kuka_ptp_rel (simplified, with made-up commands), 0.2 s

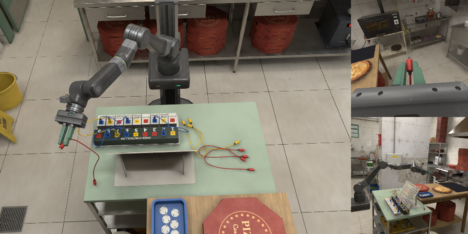R joints 26 51 29 25 28 157, 846 -407 490, 93 -24 -27, -26 -96 -4, 13. Torso joints 537. Base. Camera 1490 17 1536, -58 1 -81, 3 100 -1

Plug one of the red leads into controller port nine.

PTP_REL {A1 0.13, A2 -0.20, A3 0.77, A4 0.24, A5 -0.02, A6 -0.32}
GRIP(0.0)
